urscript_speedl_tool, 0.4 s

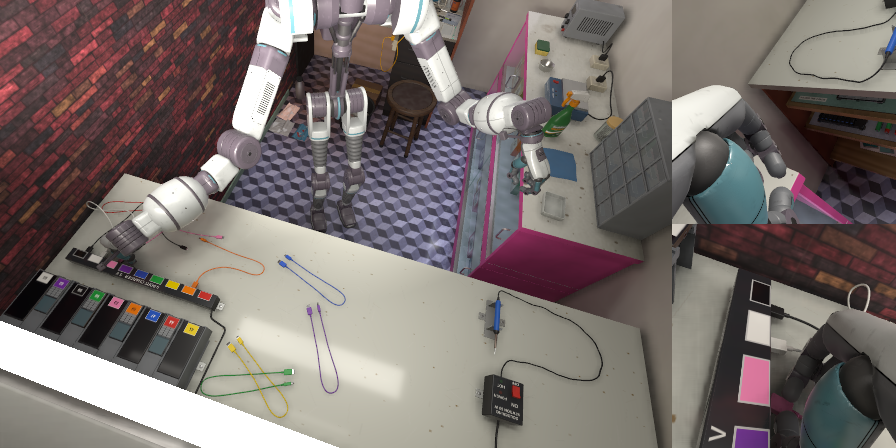R -687 1105 483, -7 99 -9, -80 0 60, 2, tips 24 41 132, 27 73 134, 9 54 89. L 677 901 690, 1 100 0, -55 1 84, 2, tips 24 -42 133, 27 -75 135, 9 -54 93. Base. Camera 1102, 4 86 50, 100 -5 0

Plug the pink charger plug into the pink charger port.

speedl(in_tool([0.002, 0.001, -0.016, 0.00, 0.00, 0.00]), a=5) # right
rq_move(255) # right
set_thumb([0.000, 0.004, -0.002]) # right
set_index([-0.001, -0.003, 0.000]) # right
set_middle([0.000, 0.000, -0.014]) # right
speedl(in_tool([0.000, 0.000, 0.000, 0.00, 0.00, 0.00]), a=5) # left
rq_move(250) # left
set_thumb([0.000, 0.000, 0.000]) # left
set_index([0.000, 0.000, 0.000]) # left
set_middle([0.000, 0.000, 0.000]) # left
set_base([0.000, 0.000, 0.000])
